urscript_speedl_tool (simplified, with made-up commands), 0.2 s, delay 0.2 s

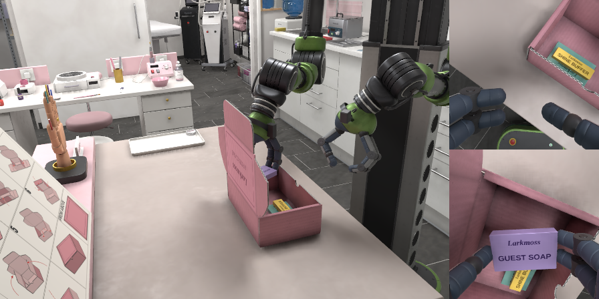R 66 432 868, 0 100 0, 72 0 70, 65, tips 0 -41 145, 12 42 146, -12 40 147. L 244 400 790, -29 90 -31, -73 0 68, 34, tips 0 26 129, 12 -26 130, -12 -25 131. Base. Camera 527, -2 39 92, 100 5 0

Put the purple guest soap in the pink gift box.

right: speedl(in_tool([0.001, -0.003, 0.112, 0.02, -0.02, 0.00]), a=5)
right: rq_move(153)
right: set_thumb([0.000, 0.000, 0.000])
right: set_index([0.000, 0.000, 0.000])
right: set_middle([0.000, 0.000, 0.000])
left: speedl(in_tool([0.000, 0.000, 0.000, 0.00, 0.00, 0.00]), a=5)
left: rq_move(185)
left: set_thumb([0.000, 0.000, 0.000])
left: set_index([0.000, 0.000, 0.000])
left: set_middle([0.000, 0.000, 0.000])
set_base([0.000, 0.000, 0.00])
